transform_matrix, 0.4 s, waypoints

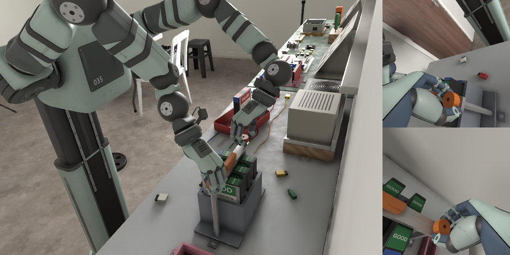R 507 -114 187, -1 0 -100, 94 -35 -1, 22, tips 13 23 104, 17 58 105, 4 57 105, -11 52 102. L 511 89 188, -1 -1 -100, 61 79 -1, 23, tips 13 -22 104, 18 -58 106, 3 -56 105, -11 -50 102. Base. Camera 758 -570 650, -46 73 -51, 87 48 -11
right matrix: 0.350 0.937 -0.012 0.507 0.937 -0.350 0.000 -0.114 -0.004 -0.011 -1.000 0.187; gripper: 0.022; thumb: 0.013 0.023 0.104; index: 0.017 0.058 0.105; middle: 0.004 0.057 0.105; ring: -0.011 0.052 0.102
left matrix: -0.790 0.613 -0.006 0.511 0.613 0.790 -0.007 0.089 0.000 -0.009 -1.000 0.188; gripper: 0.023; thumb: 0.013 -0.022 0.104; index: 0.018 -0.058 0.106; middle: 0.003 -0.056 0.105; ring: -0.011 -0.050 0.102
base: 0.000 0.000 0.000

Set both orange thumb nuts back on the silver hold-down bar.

right matrix: 0.516 0.857 -0.011 0.507 0.857 -0.516 -0.002 -0.112 -0.007 -0.008 -1.000 0.186; gripper: 0.024; thumb: 0.012 0.022 0.104; index: 0.017 0.059 0.105; middle: 0.004 0.058 0.105; ring: -0.011 0.054 0.102
left matrix: -0.676 0.737 -0.005 0.511 0.737 0.676 0.001 0.089 0.004 -0.003 -1.000 0.187; gripper: 0.024; thumb: 0.013 -0.021 0.104; index: 0.019 -0.058 0.106; middle: 0.003 -0.057 0.105; ring: -0.011 -0.052 0.102
